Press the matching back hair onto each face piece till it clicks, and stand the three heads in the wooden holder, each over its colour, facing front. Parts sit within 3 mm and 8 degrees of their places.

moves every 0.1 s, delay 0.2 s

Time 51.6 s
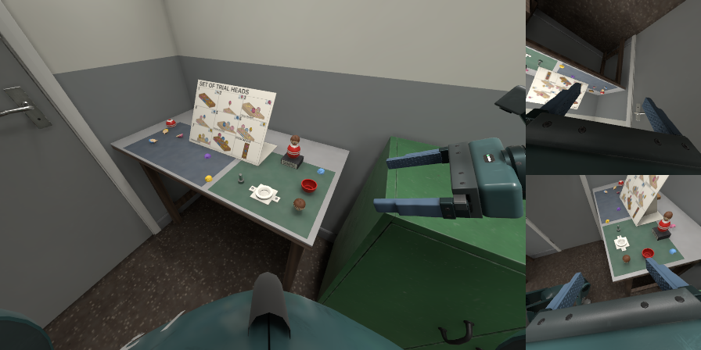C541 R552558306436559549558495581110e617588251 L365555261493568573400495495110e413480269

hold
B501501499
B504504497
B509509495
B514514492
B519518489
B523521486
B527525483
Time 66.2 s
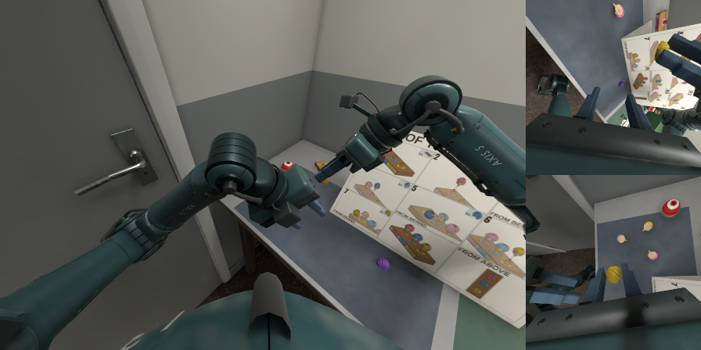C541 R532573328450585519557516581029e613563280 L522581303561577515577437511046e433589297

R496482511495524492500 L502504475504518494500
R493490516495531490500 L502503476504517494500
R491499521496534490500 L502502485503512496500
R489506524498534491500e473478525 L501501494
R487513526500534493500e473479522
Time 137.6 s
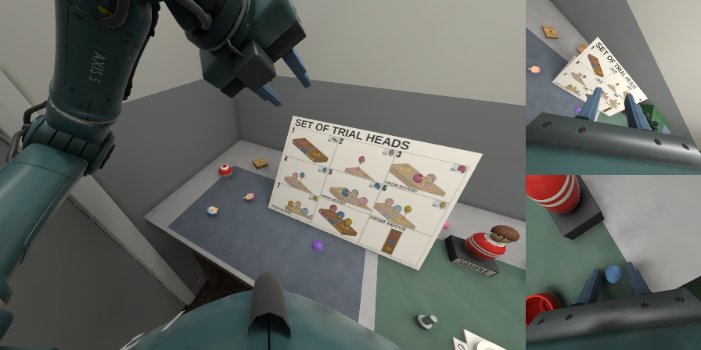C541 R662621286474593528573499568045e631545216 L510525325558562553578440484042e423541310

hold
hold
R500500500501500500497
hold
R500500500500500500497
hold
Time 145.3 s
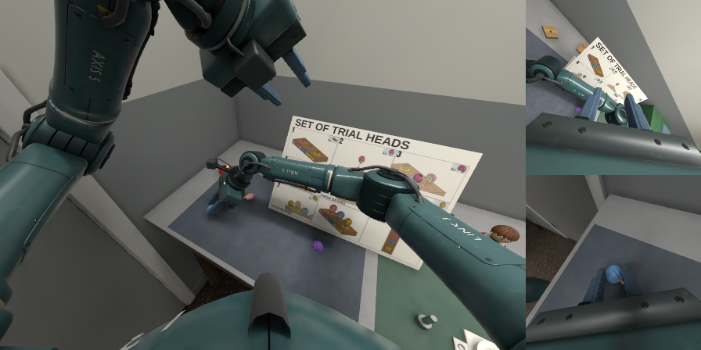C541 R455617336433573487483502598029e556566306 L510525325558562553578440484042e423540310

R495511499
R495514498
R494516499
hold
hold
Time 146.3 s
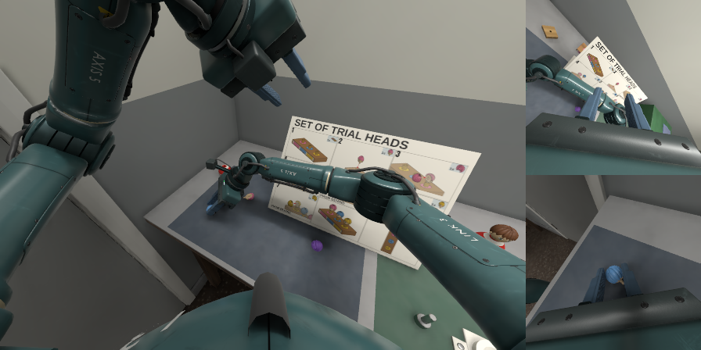C541 R454617337433573486482502598029e555567307 L510525325558562553578440484042e422541311

R504481500
R513480502
R522486505
R524492507
R518497505
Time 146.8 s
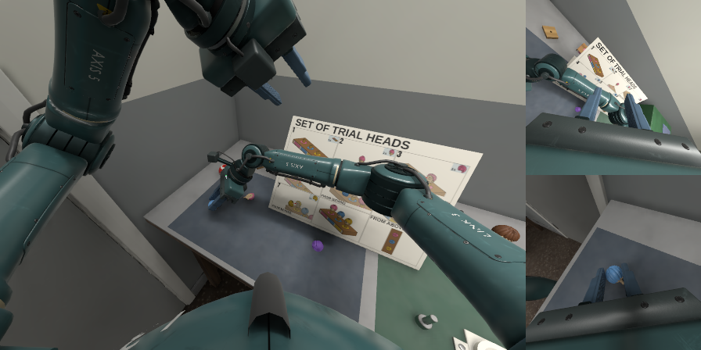C541 R459611337434574487483502598029e559563307 L510525325558562553578440484042e423540310

R510500502
hold
hold
hold
R508493497502503501508
R518486494503506503500e531489497
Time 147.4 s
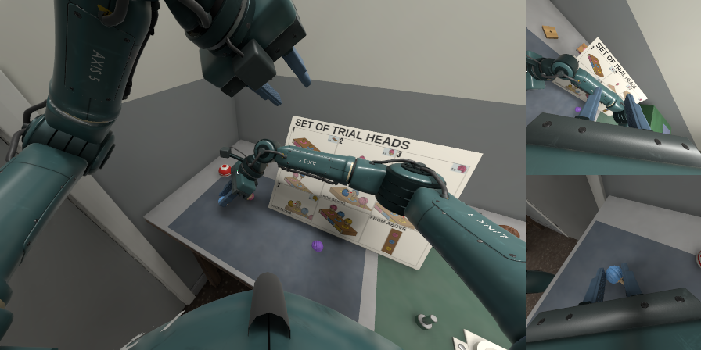C541 R465609339433573487483502598029e565563307 L510525325558562553578440484042e423540310

R530482490504507504500e545488492
R537482487503507504500
R541483485503506503500
R542484484503506503500
R543485484503505503500
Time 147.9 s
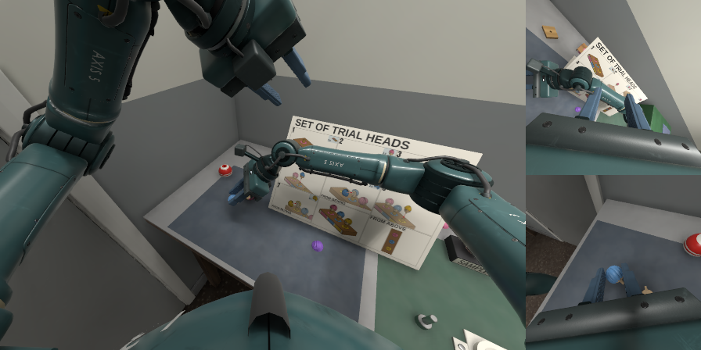C541 R476603335429571497492496600030e582559303 L510525325558562553578440484042e423540310

R544486484502505503500 L501502499499501500500
R544486484502505503500 L506510492497506497500
R544487484502505503500 L511521485493512495500
R544487484502505503500 L516535483490517493500
R544487484502505503500 L520546484489519491500
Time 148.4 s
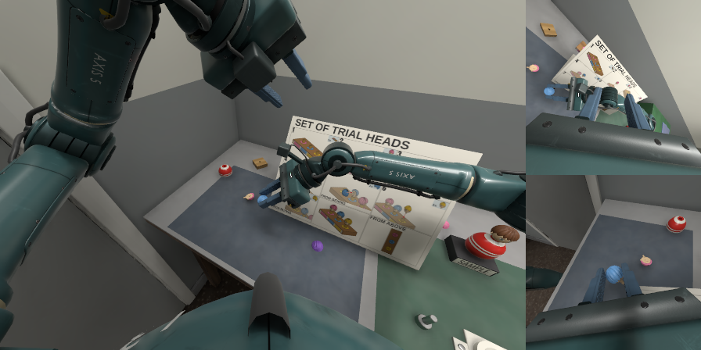C541 R499594327426567509503490599030e607555289 L511527323561562550577439482042e422542310

R544488485502504503500 L522553488489520491500
R544488485502504503500 L523555491489519492500
R544488485503505504500 L525555493490518492500
R544488485503506504500 L527553494490518492500
R543489485503507504500 L530551495490518492500
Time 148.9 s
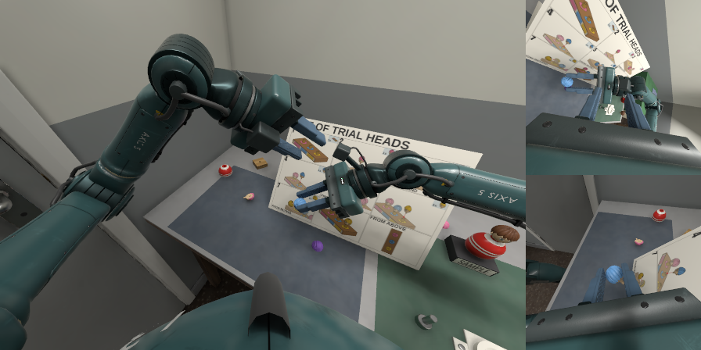C541 R523588319424563518512486598030e625552265 L521550316580558515559424473042e421569305

R542489486503507505500 L532548496490517492500
R535491489504507505500 L530539497493512494500
R525494493503506504500 L525528497496508496500
R513498496502503502500 L515514499
L506505500
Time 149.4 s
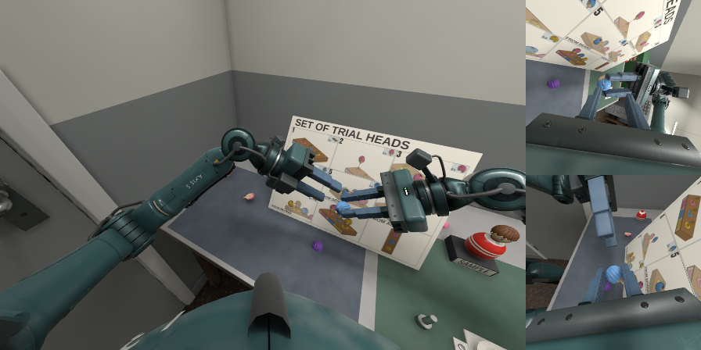C541 R544582312423555532525481595030e633545235 L536576313587545481539412472042e429588297

R500500500 L500500500
hold
hold
R500500500500500500504 L504502499
L508505497
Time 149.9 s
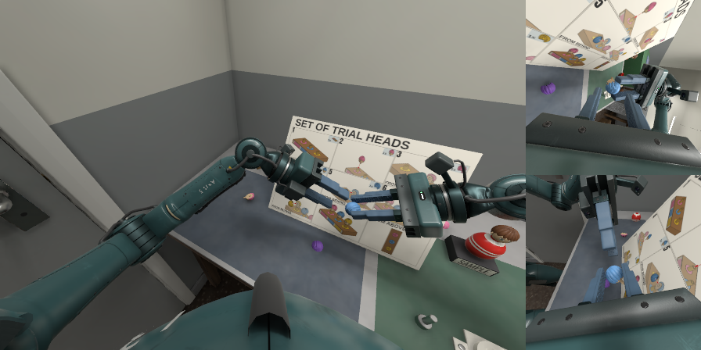C541 R548581311423553535528480594030e633543231 L540579313587544477537412472042e432590297

L512507496
L514508495e512505497
L516508495
L515508496
L513506497
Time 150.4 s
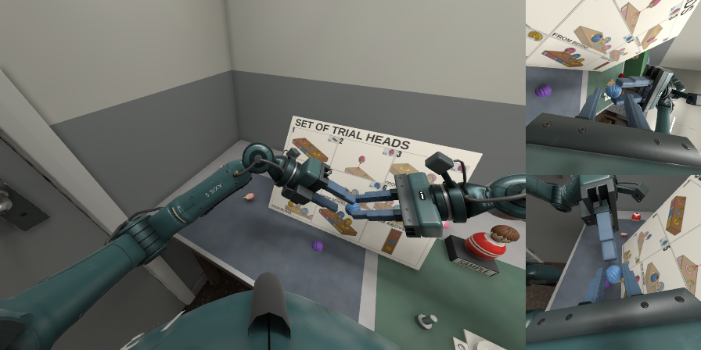C541 R548581311423553535528480594029e633543231 L545582311587544478537412472042e435591296

L510505498
hold
hold
hold
L500500500500500500495
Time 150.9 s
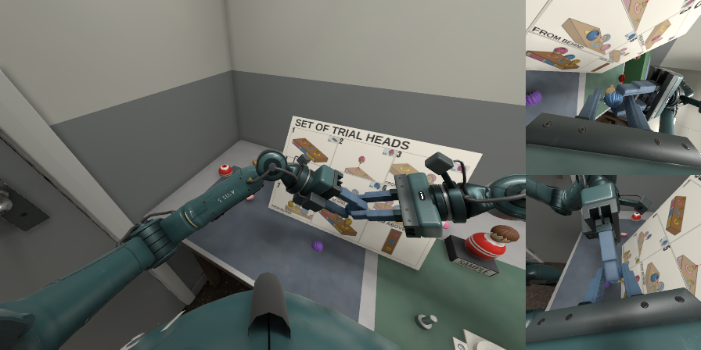C541 R548581311423553535528480594029e633543231 L550585310587544478537412472042e440592295

hold
L500500500500500500495
L500500500500500500495
L500500500500500500495
L500500500500500500495
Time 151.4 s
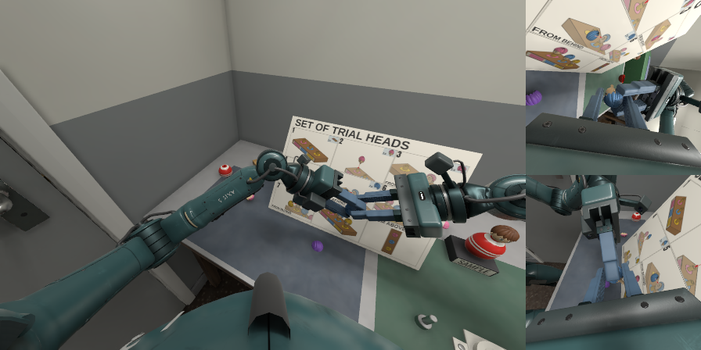C541 R548581311423553535528480594029e633543231 L550585310587544478537412472032e440592295

hold
hold
hold
L500500500500500500507
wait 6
L499501500
hold
hold
hold
R501500500500500500513
hold
hold
hold
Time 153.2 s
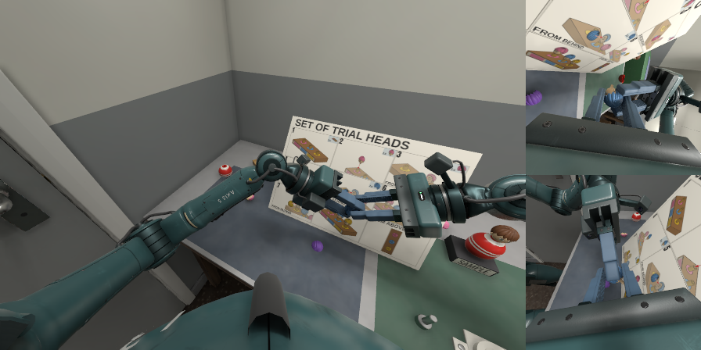C541 R548582311423553535528480594030e633543231 L550585310587544478537412472031e440592295

R504497498
R512491494
R523484490
R534479487e497494463
R546478486
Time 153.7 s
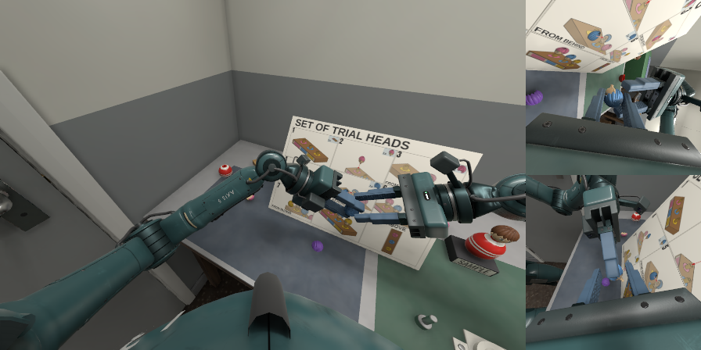C541 R550580310423553535528480594042e633542228 L550585310587544478537412472031e440592295

R558481488500500501500
R566488491 L497501502
R570493494 L490505506501499501500
R571498497 L483508510504498503500
R571501499 L479509512509497505500
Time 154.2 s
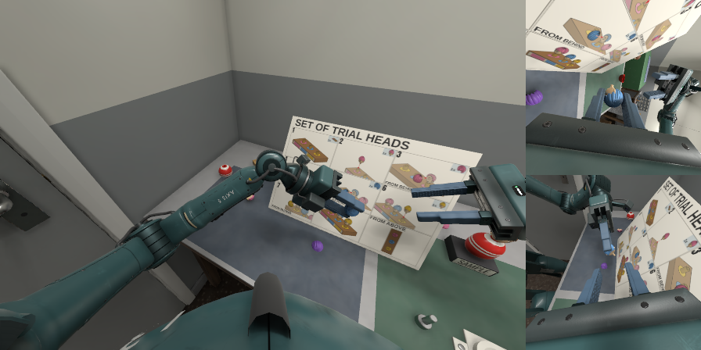C541 R576570304423553535529480594042e630539210 L550585310587544478537412472031e439592295

R565505501495503500500e504505512 L479509511513496508500
R556507503486508500500 L481508507517495510500
R546509504477513501500 L484506499518494511500
R540510505471516501500 L487506491517494512500
R536511506469519500500 L488508485515495512500
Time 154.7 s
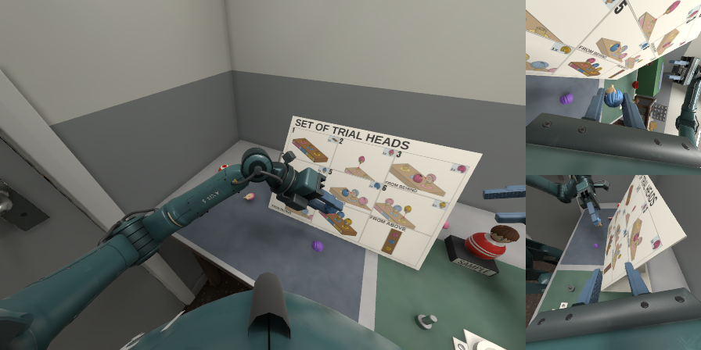C541 R609570303424555534533487593042e630540211 L540589315583556492548423459031e430590296

R534511506469521500500 L488512483513496511500e497500500
R532511506470523499500 L486515482511497509500
R531511507470524499500 L485517482509498508500
R529512508471525498500 L483518484508498507500
R527513509472526497500 L482520485507498506500
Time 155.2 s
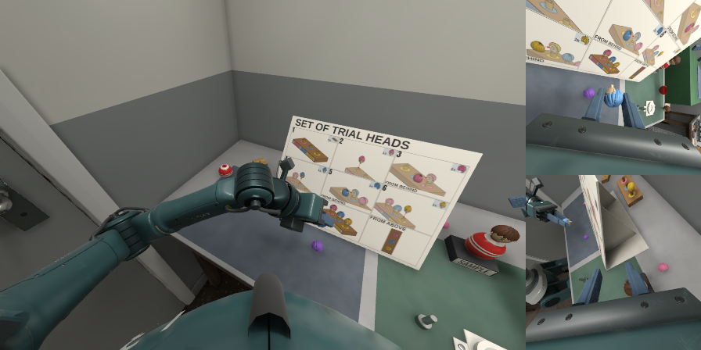C541 R628575305433570526562533571042e632540223 L533594308570570515565446446031e427588297

R524513510473527497500 L482521486505499505500
R522513511473529496500 L481521487504499504500
R519513511474530495503 L483519488
R517513511475530494500 L486516490501500501500
R514513512477531493500 L491511494
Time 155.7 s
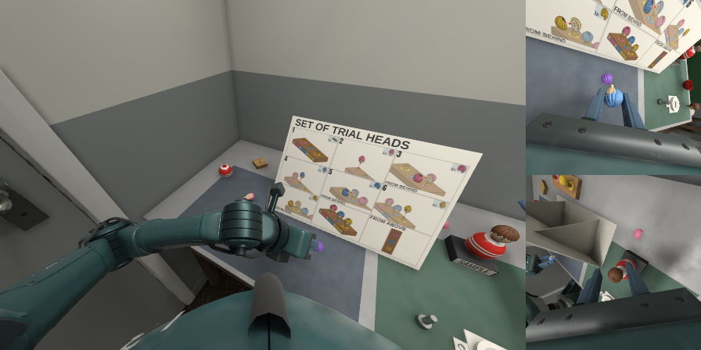C541 R642582310446583516584552511042e633544237 L524605300562574526571460443031e420591293

R511514513478533492500 L496505498
R509514512479534492500
R507514512480534491500
R504514513482534490500
R501514513483535489500e496499516
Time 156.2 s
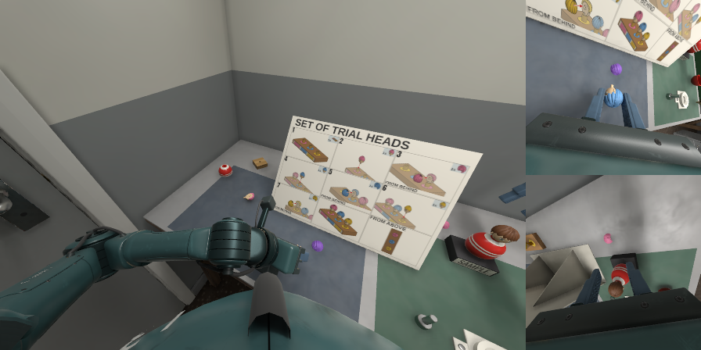C541 R649589315463593505576533444045e631547249 L520609297562574526572461442031e415593289

R499514512484536489500
R497513513486536488500
R495513512488536487500
R493513511489536486500
R492513510490536485500
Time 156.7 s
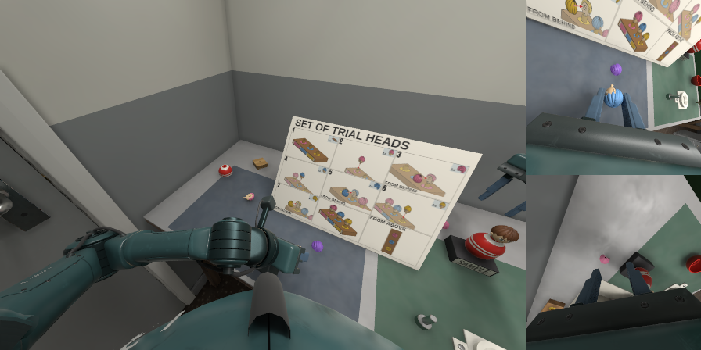C541 R649597322481598493529499404045e629547258 L520609298562574526572461442031e415593289

R491513510492536484500
R491512509493537483500
R491512507495537483500
R491512506496536482500
R491512504498536481500
